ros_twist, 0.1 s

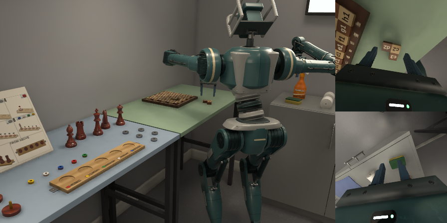R 260 -441 1013, 1 -1 -100, 87 50 0, 34. L 420 76 860, 0 0 -100, -39 -92 0, 73. Base. Camera -1450 742 1373, 93 -19 -31, -20 -98 2

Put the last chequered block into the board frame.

right_twist: {linear: {x: 0.000, y: 0.000, z: 0.000}, angular: {x: 0.00, y: 0.00, z: 0.00}}
right_gripper: {position: 0.034}
left_twist: {linear: {x: -0.004, y: 0.008, z: -0.005}, angular: {x: 0.00, y: 0.00, z: 0.00}}
left_gripper: {position: 0.073}
cmd_vel: {linear: {x: 0.000, y: 0.000}, angular: {z: 0.00}}
